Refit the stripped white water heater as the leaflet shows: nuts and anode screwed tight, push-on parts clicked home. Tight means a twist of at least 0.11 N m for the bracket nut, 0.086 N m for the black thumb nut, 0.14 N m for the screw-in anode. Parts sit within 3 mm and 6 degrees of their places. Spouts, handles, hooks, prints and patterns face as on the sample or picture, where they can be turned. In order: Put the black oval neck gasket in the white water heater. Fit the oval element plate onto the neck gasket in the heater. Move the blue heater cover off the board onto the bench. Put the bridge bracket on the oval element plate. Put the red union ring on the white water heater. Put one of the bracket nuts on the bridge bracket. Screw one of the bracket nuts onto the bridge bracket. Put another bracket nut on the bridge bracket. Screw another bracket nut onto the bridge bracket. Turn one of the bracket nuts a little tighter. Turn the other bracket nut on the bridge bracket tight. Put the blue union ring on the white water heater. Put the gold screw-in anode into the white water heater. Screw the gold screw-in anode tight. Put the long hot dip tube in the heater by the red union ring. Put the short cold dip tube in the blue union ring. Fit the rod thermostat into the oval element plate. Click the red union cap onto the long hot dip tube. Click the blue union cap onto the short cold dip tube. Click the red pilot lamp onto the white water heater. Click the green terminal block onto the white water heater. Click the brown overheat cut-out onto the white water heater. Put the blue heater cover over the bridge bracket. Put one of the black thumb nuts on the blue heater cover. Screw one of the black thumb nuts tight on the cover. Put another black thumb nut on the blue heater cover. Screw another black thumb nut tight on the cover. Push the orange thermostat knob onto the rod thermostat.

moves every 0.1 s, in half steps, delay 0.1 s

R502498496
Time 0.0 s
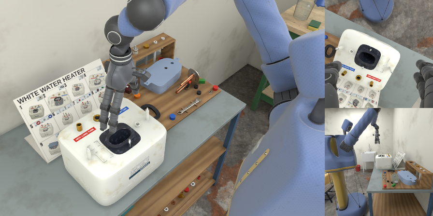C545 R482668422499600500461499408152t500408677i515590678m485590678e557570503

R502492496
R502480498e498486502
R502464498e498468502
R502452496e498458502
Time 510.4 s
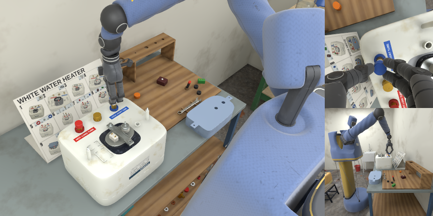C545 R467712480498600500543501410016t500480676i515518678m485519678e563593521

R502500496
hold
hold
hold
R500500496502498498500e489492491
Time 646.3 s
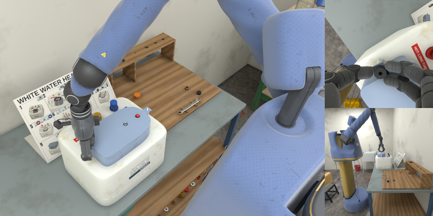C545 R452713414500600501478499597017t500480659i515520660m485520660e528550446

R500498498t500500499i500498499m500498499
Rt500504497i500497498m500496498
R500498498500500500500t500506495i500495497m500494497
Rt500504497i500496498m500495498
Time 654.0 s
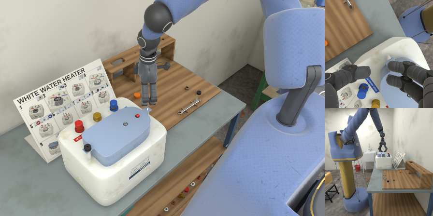C545 R503707478499600499525500403030t500473658i515525660m485526660e593576522

R530518534
R508502507502496500500
hold
hold
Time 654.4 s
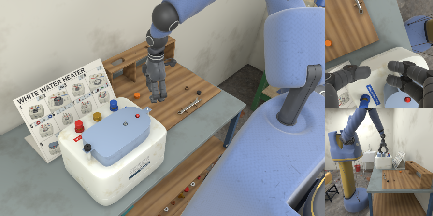C545 R507710482499600500533500405030t500473658i515525660m485526660e597578523

hold
R526516528500482500500
R552534561500464500500
R563544574500460500500
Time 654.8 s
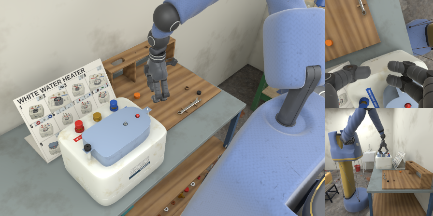C545 R512713489499600500545500410030t500473658i515525660m485526660e604581526

R561544570500462500500e577564539
R557544569502464500500e575568537
R557544569502466500500e574562529
R556544567502466500500e578574529
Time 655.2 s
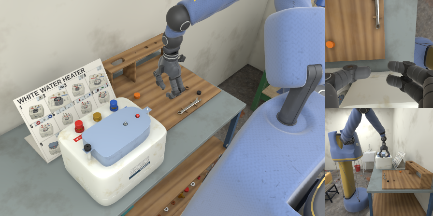C545 R525724505499600499567500426030t500473658i515525660m485526660e620594533

R559546568502466500500e580574523
R561548570502466500500e575556513
R561546570502466500500e567544506
R557544569502466500500e569558508
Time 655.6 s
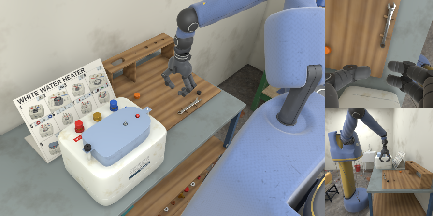C545 R536733519499600499582500443030t500473658i515525660m485526660e633604537

R557544569502466500500e571570507
R559544570502466500500
R559546570502466500500
R557546569502466500500e558556498
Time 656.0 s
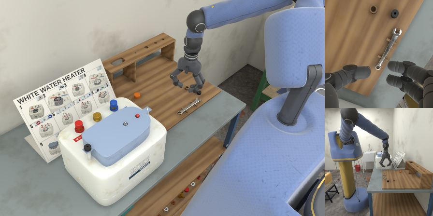C545 R551745537499600499595501469030t500473658i515525660m485526660e651618537

R557544571502466500500e558558496
R559546570502466500500e552550495
R559544568502466500500e544542493
R554540565504468500500e542550493
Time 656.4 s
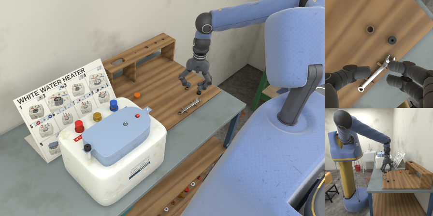C545 R562754551499600499600501491030t500473658i515525660m485526660e660627537

R548538555502472500500
R530534536502482502500
R513528517502492502500
R504516502
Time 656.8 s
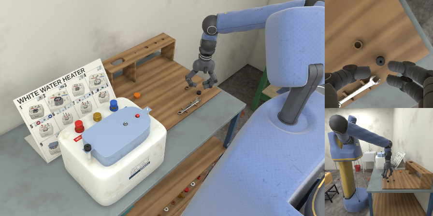C545 R571764562499600499600501509030t500473658i515525660m485526660e667635536

hold
R498496496502500500500
hold
hold
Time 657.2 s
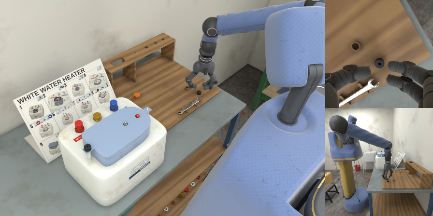C545 R571765562499600500600501509030t500473658i515525660m485526660e667635536

hold
hold
hold
R498494498
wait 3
R500512496
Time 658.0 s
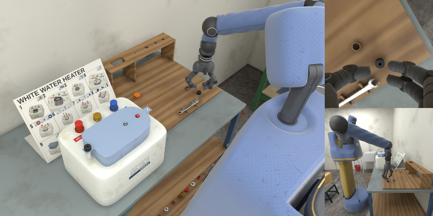C545 R570764562499600500600501509030t500473658i515525660m485526660e666635536

R500528496e494522504
R500534498e496536504
R500532500e496534504
R500528498
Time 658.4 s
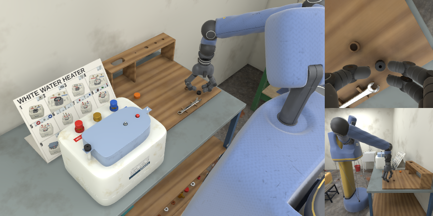C545 R570770562499600500600501509030t500473658i515525660m485526660e666639536

R500520496
R500512496
hold
hold
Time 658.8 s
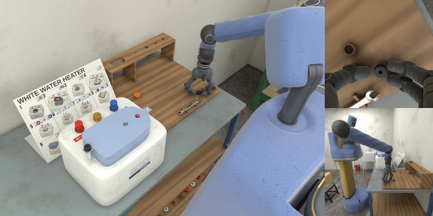C545 R570775562499600500600501509030t500473658i515525660m485526660e665642537

Rt500505500i500496500m500495500
Rt500506500i500495500
Ri500495500m500495500
Rt500503500i500495500m500495500
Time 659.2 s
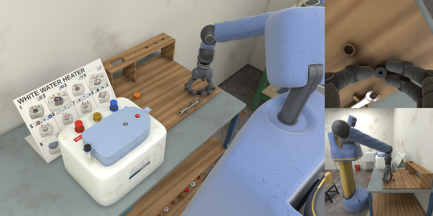C545 R570775562499600500600501509021t500478658i515521660m485521660e665642537

Rt500502500i500495500m500495500
Rt500502500i500495500m500495500
Rt500498500i500498500m500498500
Rt500500499i500499499m500499499
Rt500503498i500498498m500498498
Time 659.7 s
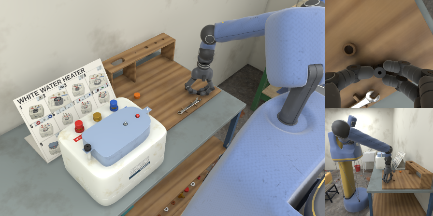C545 R570775562499600500600501509016t500479659i515517661m485517661e665642537

Rt500505497m500497498
Ri500498499
Rt500505499i500496499m500496499
Rt500504499
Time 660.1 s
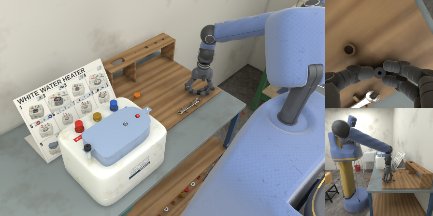C545 R570775562499600500600501509015t500480657i515517660m485517660e665642537

hold
Rm500496498
hold
R500492496
R500484496
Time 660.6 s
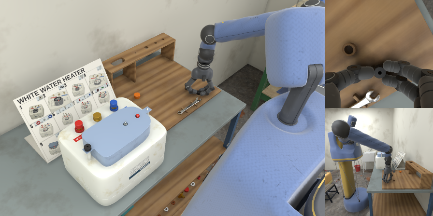C545 R570775562499600500600501509014t500480658i515517660m485517660e665642537

R500470496
R495458490500498498500
R480450469500490498500
R461446448500480500500
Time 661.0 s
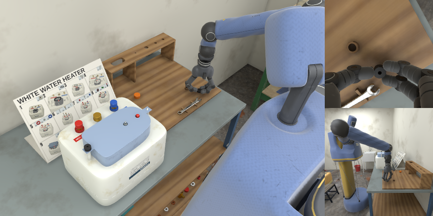C545 R570770561499600500600501510014t500480658i515517660m485517660e666640536

R451446431500474500500e470476508
R447444425500472500500e462468508
R445442423500472498500
R447442421500472498500
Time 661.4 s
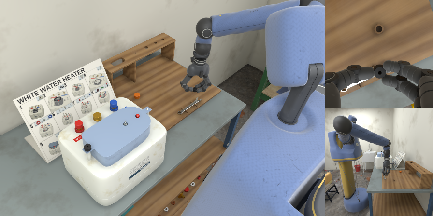C545 R560758548499600501596501527014t500480658i515517660m485517660e661634538

R447442421498472500500
R447442423498472500500
R445444423498474500500e446464507
R445442423498474500500i500495497e442462506
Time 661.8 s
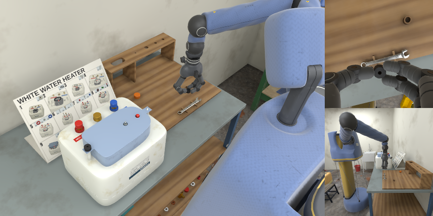C545 R547745530499600501587500549014t500480658i515517660m485517660e647625540

R445442423498472500500e436444500
R445444421500472498500e430428497
R445442421500472500500e429436493
R445442421498472500500e435450492
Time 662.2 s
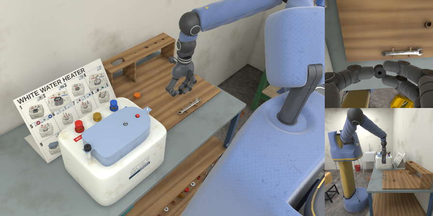C545 R537735516500600501577500564014t500480658i515517660m485517660e635615540

R447442425498474500500
R447444425498474500500
R445442423498472500500
R445442421498472500500e428434473
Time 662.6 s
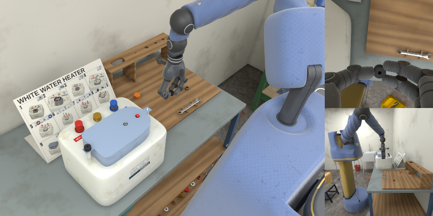C545 R524721497499600501561500580014t500480658i515517660m485517660e616601537

R447444421500472500500e427414461
R445442421500472500500e433428462
R445442421498474500500e438452468
R447444425498474500500e442460470
